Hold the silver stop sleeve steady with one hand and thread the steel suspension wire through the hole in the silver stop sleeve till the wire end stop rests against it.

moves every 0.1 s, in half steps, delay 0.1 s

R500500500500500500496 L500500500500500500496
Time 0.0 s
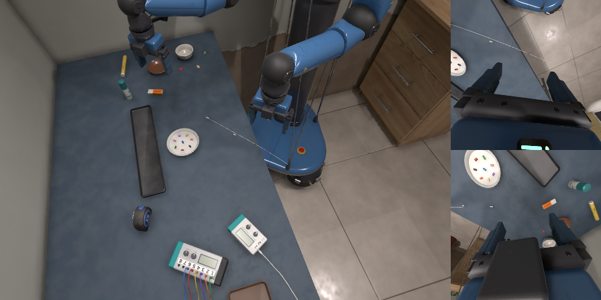C561 R437663426500600500409500542094e498627473 L528677375500600500591500458094e591626424

R509500496500496500500 L500500500500506500500
R523502488497488501488 L501500498501514498488
R537506481496480502500 L503500499503524499500
R551508475496474502480 L505500499504532498480
R558508470495470501500 L505500499504536498500
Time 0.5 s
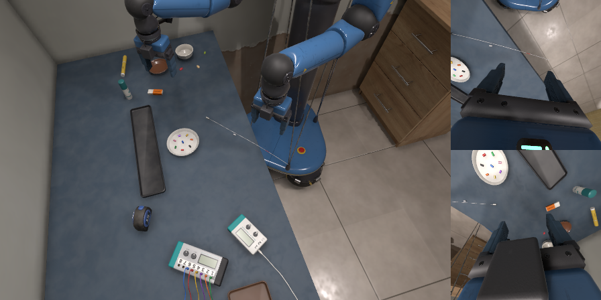C561 R443664423499600498405500532076e500628474 L528678375501600501584500446076e591626423

R558510470495468501492 L504500498504536498492
R555510470496468500500 L503500499504536498500
R555510470494468499493 L501500498502538497493
R555508470493470500500 L501500498502538497500
R556510473494470499493 L503500499502536497493
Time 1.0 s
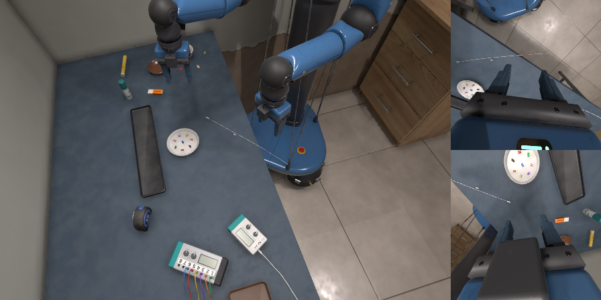C561 R459667414500600493400500502059e508629477 L529678374505600503560500420059e589625422

R554508472494468499500 L504500498502536497500
R554508472494468499494 L504500498502538497494
R554510472494470499500 L504500498501538494500
R552510473494470499494 L503500499501536494494
R549510473495468497500 L503500499500536496500
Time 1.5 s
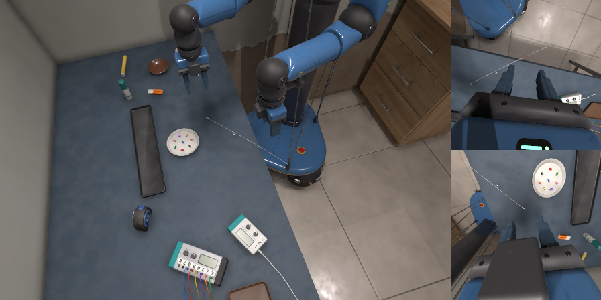C561 R474669407503599488404499473040e511630480 L530678374510599503528500404040e587624421

R549508473495468497494 L504500498500538496494
R549508473495470497500 L503500499500538496500
R550510476495470497496 L501500498500536496496
R547510477495470497500 L503500499500536496500
R545508476495470497496 L503500499499538497496
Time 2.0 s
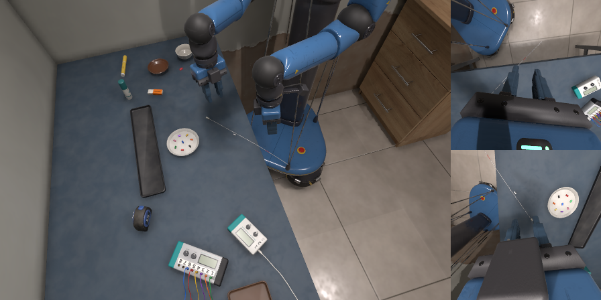C561 R487672400509599486416500446030e512630480 L531678373515599499493500400030e586624421

R544508478496468495500 L503502499498538496500
R541508478496468495497 L502502497499536495497
R539508479496470495500 L503500499499536495500
R537508481496470495500 L503500499498536496500
R531508484496472495500 L503500499499534497500
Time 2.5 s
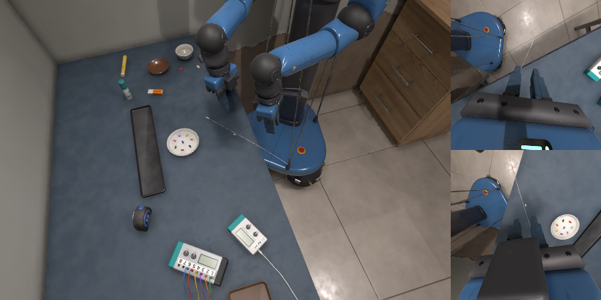C561 R498675393517597486436500423023e512630477 L531679373517598492458500409023e587624422

R524506487498476496500 L501500498499528497500
R517504492498482496500 L500500500498522499500
R512504496499488497500 L500500500498516499500
R507502497498492499500 L500500500498508499500
R503500499
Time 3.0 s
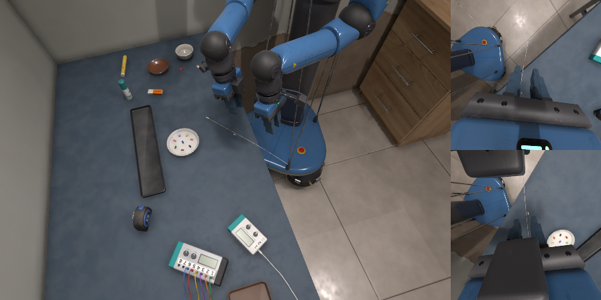C561 R504676391522597488451500413023e512629474 L532679373517598487439500420023e588625424

hold
hold
hold
R500504500 L500502500
R500514500e500514500 L500514500e500514500
R500528500e500532500 L500528500e500532500
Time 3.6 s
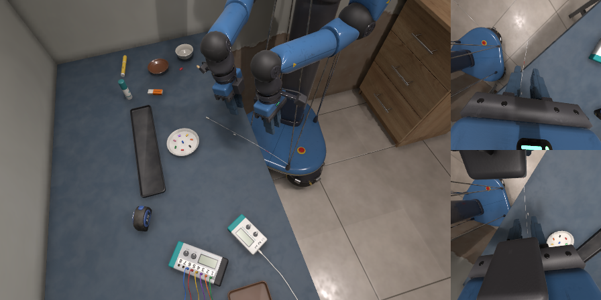C561 R504677390523597487451500413023e512629474 L532679373517598487439500421023e588625424

R500540500e500542500 L502542501e500542500
R500550500e500542500 L500550500e500542500
R500550500e500540500 L500550500e500540500
R500542500e500540500 L500542500e500540500
R500538500e500540500 L500536500e500540500
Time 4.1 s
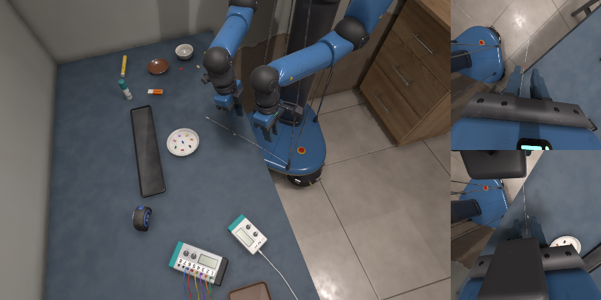C561 R504689390523597487451500413023e512640475 L532692373517598487439500421023e588635424

R500538500e500540500 L502536501e500540500
R500540500e500540500 L500540500e500540500
R500538500e500540500 L500540500e500540500
R499540502e500540500 L500540500e500540500
R500538500e500540500 L500538500e500540500
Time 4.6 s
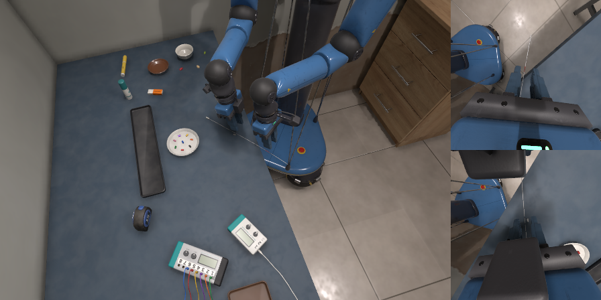C561 R504700390523597487451500413023e512651475 L532703373517598487439500421023e588646424

R502536501e500540500 L500536500e500540500
R502528501e499540497 L500528500e498540499
R500514500e499528497 L500514500e500528500
hold
R500500500
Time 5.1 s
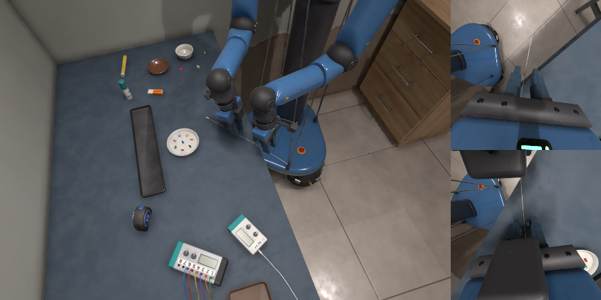C561 R504707390523597487451500413023e512661474 L532710372517598487439500421023e588657424

hold
hold
L502504501500500500497
L503514499
L505526496
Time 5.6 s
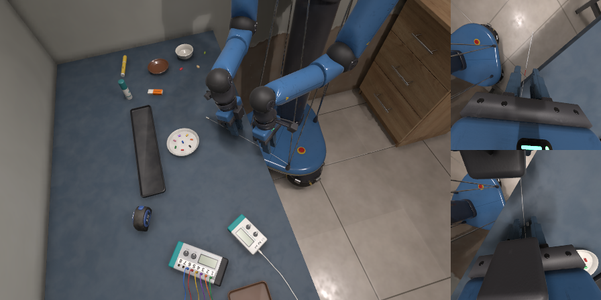C561 R504708390523597487451500413023e512661474 L532710373517598487439500421023e588657424

L505530496
L505526496498500499497
L504520498
L503514499500500500497
hold
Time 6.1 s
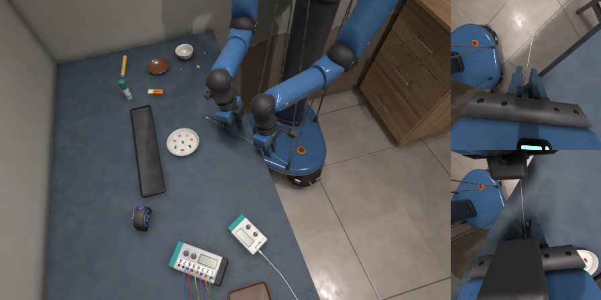C561 R504708390523597487451500413023e512661474 L533717372518598486439500421014e589657424

hold
L500500500500500500497
hold
L500500500500500500497
hold
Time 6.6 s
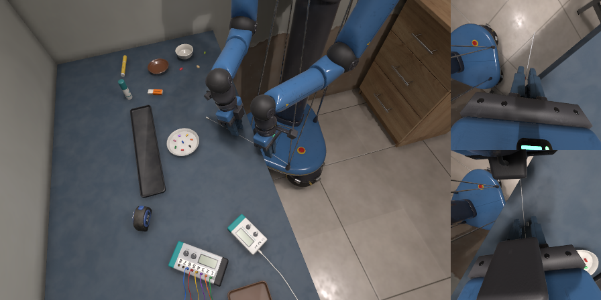C561 R504708390523597487451500413023e512661474 L533718372517598487439500421006e589657424

L500500500500500500497
hold
hold
hold
hold
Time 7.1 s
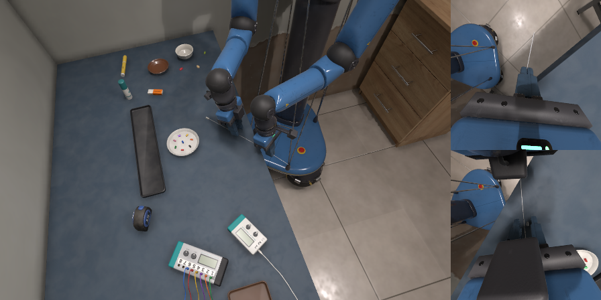C561 R504708390523597487451500413023e512661474 L533718371518598487439500421000e589657424

hold
hold
hold
hold
hold
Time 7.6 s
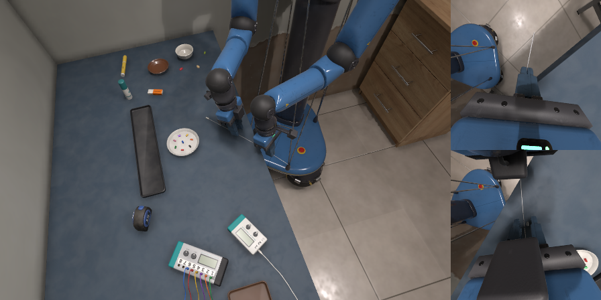C561 R504708390523597487451500413023e512661474 L533718371518598487439500421000e589657424

hold
hold
hold
R500510500500500500491 L507498511500498500500
R500522500 L515496521
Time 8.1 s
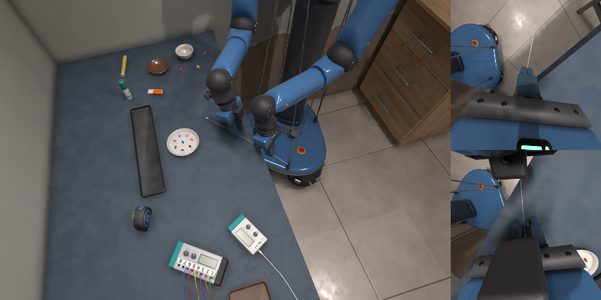C561 R504708390523597487451500413023e512661474 L533718372517598487439500420000e589657424

R502528501 L518496525500496500500
R502528501 L515496521500496500500
R500522500 L509498512500498500500
R500516500 L503500507
R500512500 L501500503
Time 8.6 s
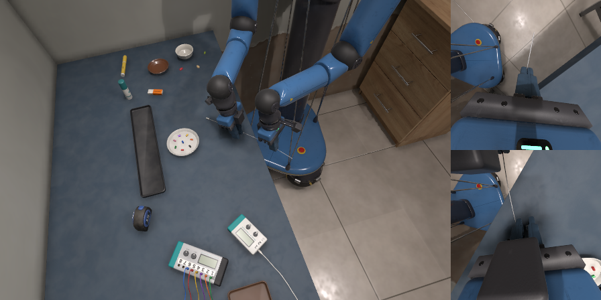C561 R504715390523597487451500413014e512661475 L537717377518598487442500419000e593658428

R500508500
hold
hold
R500502500
R500500500500500500486
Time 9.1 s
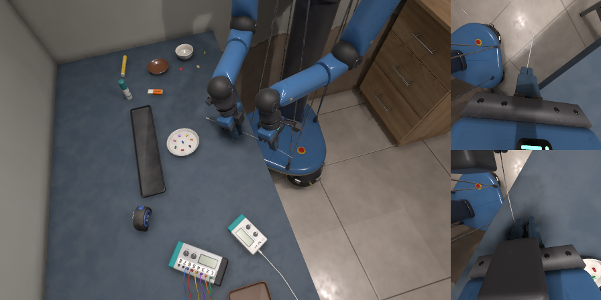C561 R504715390522597487451500413014e512661475 L537717377518598487442500419000e593658428

R500498500
hold
hold
hold
hold
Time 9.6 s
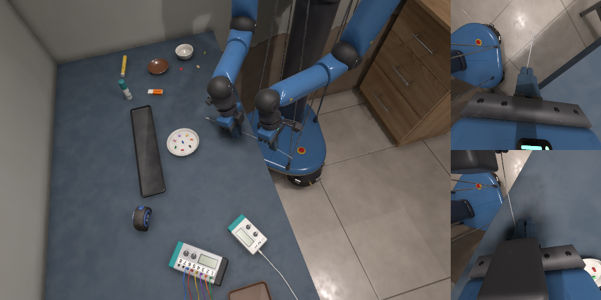C561 R504715390522597487451500413006e512661475 L537717377518598487442500419000e593658428

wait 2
R498488492503502495500 L497492498493502503500
R497474482508504491500 L490484497484508507500
R497464470510508487500 L484478495478512510500
R501460461512510484500 L479474492472514511500
R503464453513512482500 L473472491470514515500
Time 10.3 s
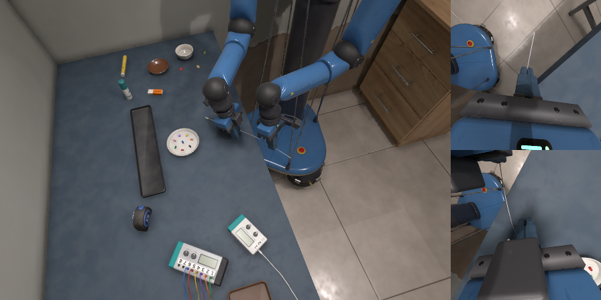C561 R503710387528596491449507414005e510660468 L535714376512596477438489422000e596659431

R507470446514512481500 L467474489469514516500
R510478441511512481500 L461480488471514517500
R514484438511514481500 L457488490471514517500
R516492435510514480500 L456494492472514518500
R520498433509514482500 L458498496473514521500
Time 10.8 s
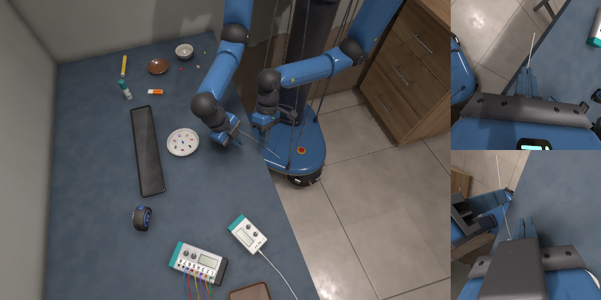C561 R506703372544590498442527423005e504653449 L525708373494586450432459439000e601661436

R524502433509514482500 L458500496472514523500
R528504435509514482500 L457500497474512524500
R531508444509514482500 L458506500476510525500
R538512457508514484500 L457510505476512525500
R541514478507512485500 L462514505479510523500
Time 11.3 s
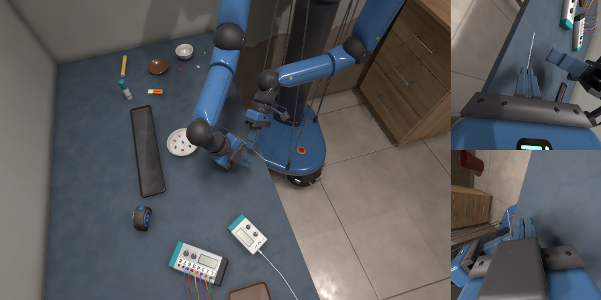C561 R513704354560580500439545434005e499640429 L513708372471568433438433460000e606661438

R539512498505510489500 L471514506484508518500
R529510510502508492500 L484512500489506514500
R519506514 L494508494494504510500
R509502508501500498500
R503502502501500498500 L501502498
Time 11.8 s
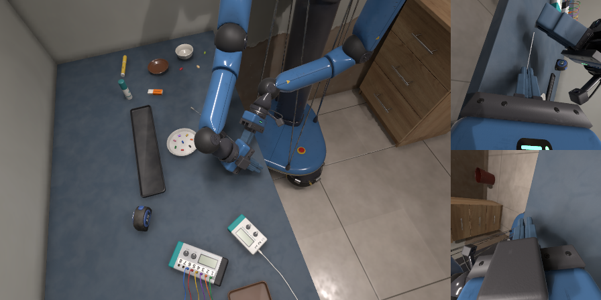C561 R522707353567574497439553441005e501639428 L506712372456552427447419474000e606661439

hold
hold
hold
hold
L504498498
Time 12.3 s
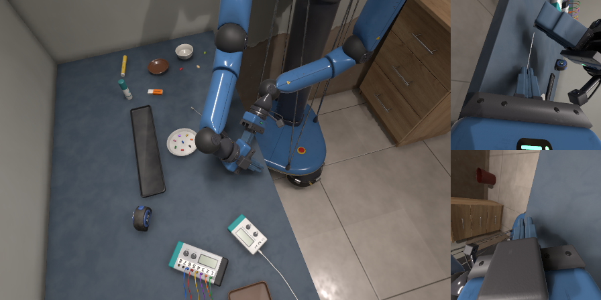C561 R522708353567574498439554442005e501639428 L506712372456552427448419474000e606661439

L505498496
L505498496
L504498498
hold
hold
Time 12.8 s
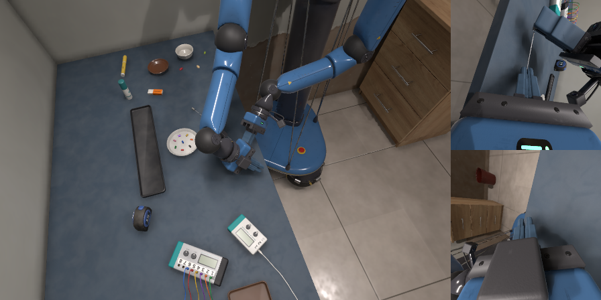C561 R522708353567574498439554442005e501639428 L507712371456552427448419474000e607661439

hold
L501500498
L502500497
L504500498
L505500496
L506498494
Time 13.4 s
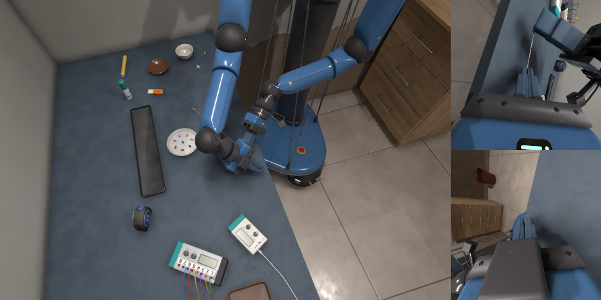C561 R522708353567574498439554442005e501639428 L508712371456552427448419474000e607661439

L507496492
hold
hold
hold
L505500491497500498500
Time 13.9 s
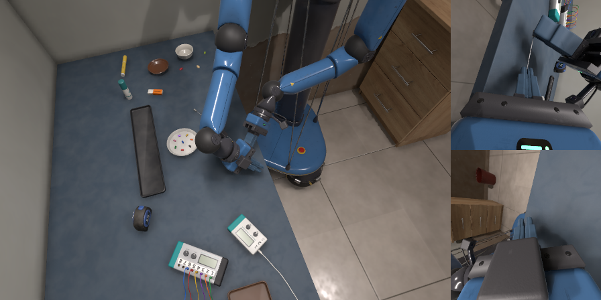C561 R522708353567574498439554442005e501639428 L509711369456552427448419474000e608661439

L510500483493500496500
L517500475491498495500
L522498471491498495500
L523496470493498496500
L522494471
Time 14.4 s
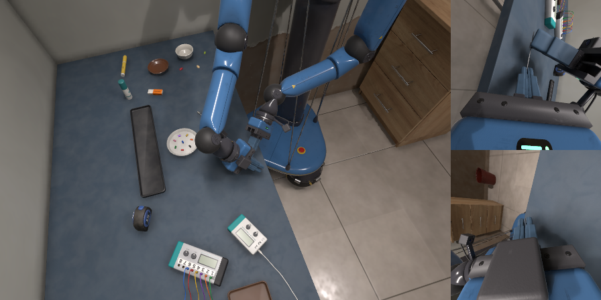C561 R522708353567574498439554442005e501639428 L512711364458549424445419478000e608661439

L516496477498500499500
L511496486498500499514
L506498494
hold
hold
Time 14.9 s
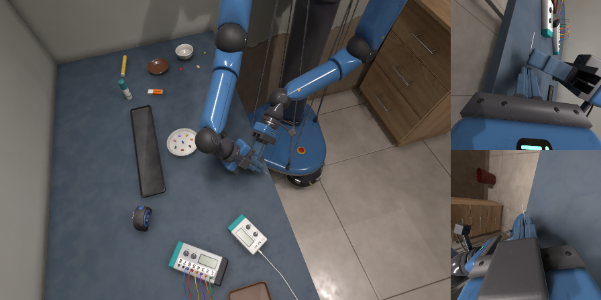C561 R522708353567574498439554442005e501639428 L516710359459548423444420480004e609661439

L500498500
hold
hold
hold
L506494506
L513488513
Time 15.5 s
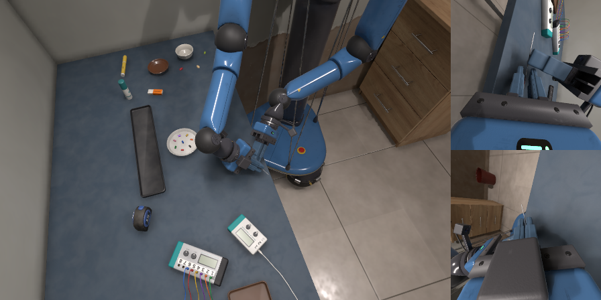C561 R522708353567574498439554442005e501639428 L516710359459548422444420480014e609661439

L521482515502502501500
L523480512504504500500
L527484493506510501500
L531486472510516503500
L531488460513518506500
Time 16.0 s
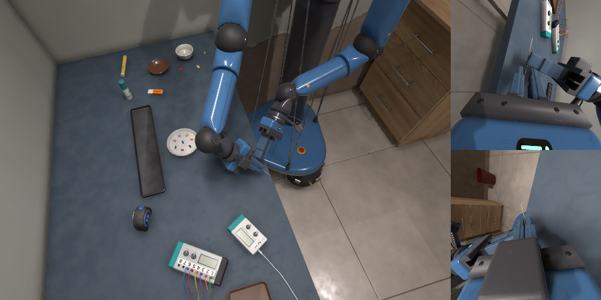C561 R522707353567574498439554442005e501639428 L522706361456550426444420479014e616661443

L528488458513518506500
L524490461511518505500
L519492469510516503500
L511494481508510502500
L505496491
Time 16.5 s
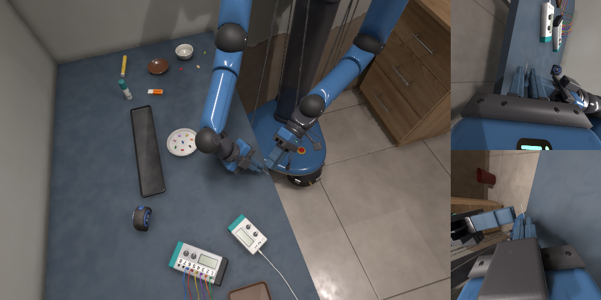C561 R522708353567574498439554442005e501639428 L529704350442556440444420479014e616661444

hold
L499500502
hold
L495506497
L487514487
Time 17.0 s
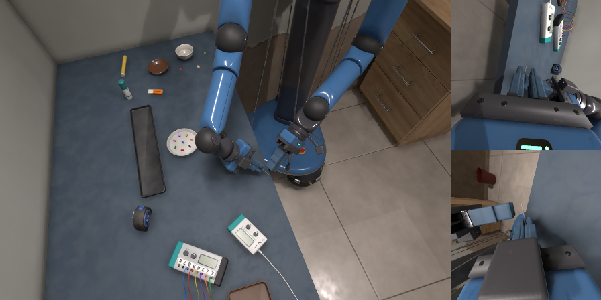C561 R522708353567574498439554442005e501639428 L530703349441557442444420479014e616661444

L483516482
L484512483
L491508492
L497502498
hold
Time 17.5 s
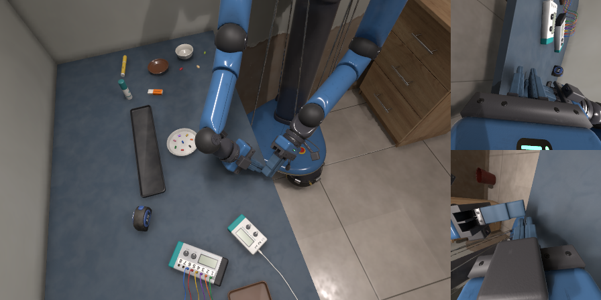C561 R522708353567574498439554442005e501639428 L526707346441557442444420479014e612662440

L500500500500500500486
hold
L500500500
hold
hold
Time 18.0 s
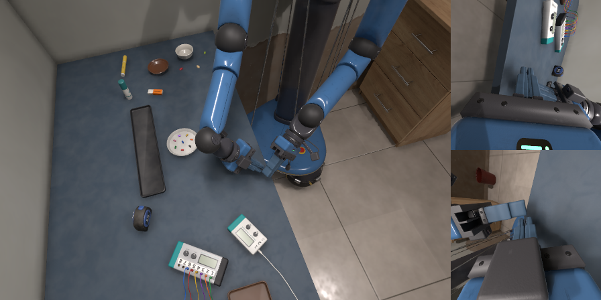C561 R522708353567574498439554442005e501639428 L526707346441557442444420479000e612662440

hold
hold
L507496492
L516494482
L526492464
L536490452502500497500
